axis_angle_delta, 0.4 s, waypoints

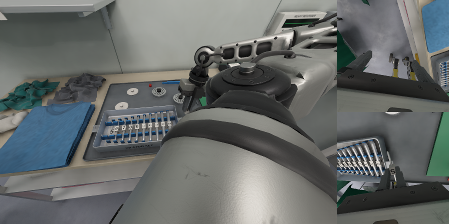R 185 -411 103, 8 25 -96, -73 -64 -23, 16. L 492 254 257, 0 0 -100, 0 -100 0, 110. Base. Head -60 48. Camera 79 -68 466, 34 -58 -74, -87 -50 0

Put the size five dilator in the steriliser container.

right position: 6.7 3.0 0.7; rotation: -0.06 0.04 1.00 38.4; gripper: 1.4
left position: 0.0 0.0 -0.1; rotation: 0.25 0.91 0.34 0.1
base: 0.0 0.0 0.0
